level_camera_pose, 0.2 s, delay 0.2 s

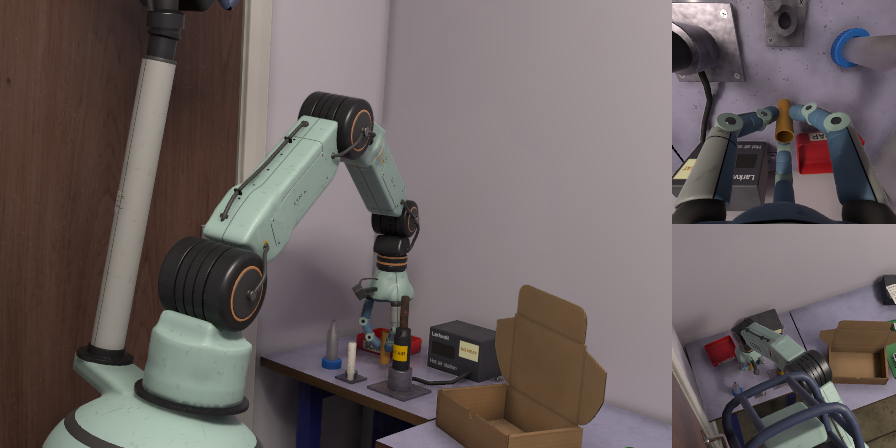R 133 576 1957, 0 100 0, -28 0 96, 15, tips 0 -15 146, 14 7 146, -14 8 146. Base. Camera 633, 1 17 98, 100 -6 0
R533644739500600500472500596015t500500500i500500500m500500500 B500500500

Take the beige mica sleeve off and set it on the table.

R533644739500600500472500596000t500503499i497497498m503498499
